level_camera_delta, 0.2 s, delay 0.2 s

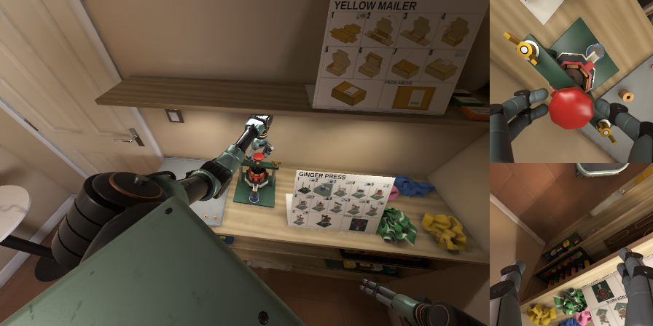R 445 669 17, 17 97 19, -75 0 66, 126, tips 0 -75 146, 12 74 147, -12 74 147. L 68 611 581, 0 100 0, -80 0 -59, 61, tips 0 40 137, 12 -38 139, -12 -38 138. Base. Head 41 48. Camera 1705, 0 74 67, 100 0 0

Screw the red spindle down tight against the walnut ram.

R500500500500500500500 L500498500500402500489t500494493i500506493m500506493 B500500500 E499500
